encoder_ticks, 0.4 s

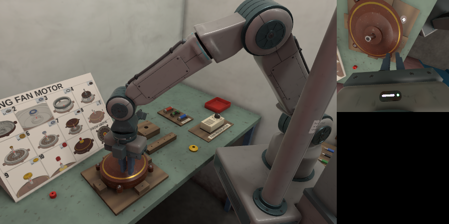R joints -101 36 -17 96 14 50 107, 67 540 107, -1 0 -100, -48 -88 0, 14. Torso joints 513. Camera -415 515 590, 85 -16 -51, -16 -99 5
896,2463,1854,3135,2204,2618,3270,14,513

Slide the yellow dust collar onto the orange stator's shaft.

964,2361,1859,3319,2178,2532,3130,14,513
